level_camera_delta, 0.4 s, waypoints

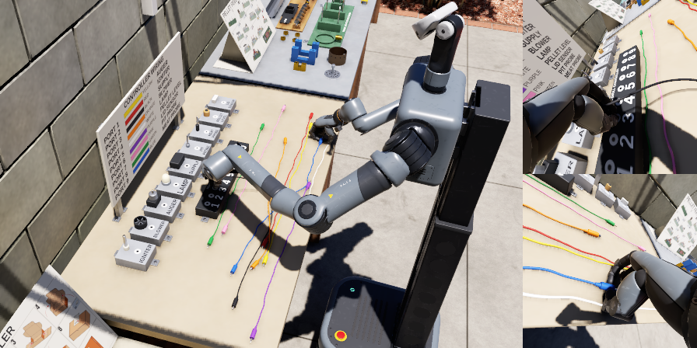R 272 1363 1733, -2 100 0, -78 -2 62, 1, tips 17 32 107, 25 56 108, 6 44 67, -13 41 59. L -119 1300 1411, -4 99 10, 25 11 -96, 1, tips 17 -38 123, 24 -58 125, 6 -53 123, -14 -43 56. Base. Camera 1361, 2 66 75, 100 -3 0

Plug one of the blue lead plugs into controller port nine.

R499483501496498501499t501510497i499491495m500501498r500501499 L500500500500500500501t500501500i500499500m500499500r500500500
